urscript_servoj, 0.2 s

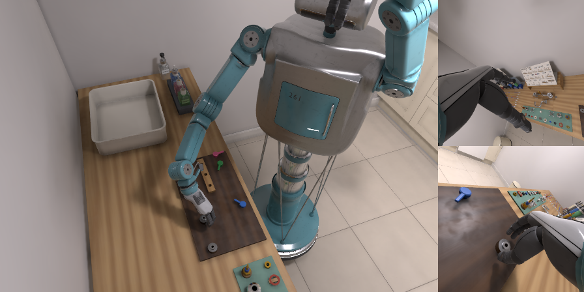R joints 33 24 -31 61 68 -62 -66, 496 -204 43, 0 0 -100, 39 92 0, 45, tips 15 16 125, 24 77 126, 7 76 126. L joints 152 -8 -60 20 67 -110 27, 415 60 867, 19 0 -98, -98 0 -19, 96, tips 15 12 123, 21 -106 124, 4 -106 125. Torso joints 436. Base. Camera 1007 134 1133, -59 -31 -75, -47 88 0
servoj([0.5797, 0.4162, -0.5370, 1.0630, 1.1943, -1.0856, -1.1530]) # right
rq_move(135) # right
set_thumb([0.015, 0.016, 0.125]) # right
set_index([0.024, 0.077, 0.126]) # right
set_middle([0.007, 0.076, 0.126]) # right
servoj([2.6580, -0.1463, -1.0443, 0.3443, 1.1646, -1.9272, 0.4723]) # left
rq_move(0) # left
set_thumb([0.015, 0.012, 0.123]) # left
set_index([0.021, -0.106, 0.124]) # left
set_middle([0.004, -0.106, 0.125]) # left
set_torso([0.436])
set_base([0.000, 0.000, 0.0000])

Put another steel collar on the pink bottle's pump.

servoj([0.5873, 0.3936, -0.5377, 0.9946, 1.2049, -1.0642, -1.2112]) # right
rq_move(157) # right
set_thumb([0.015, 0.021, 0.125]) # right
set_index([0.024, 0.071, 0.126]) # right
set_middle([0.007, 0.070, 0.126]) # right
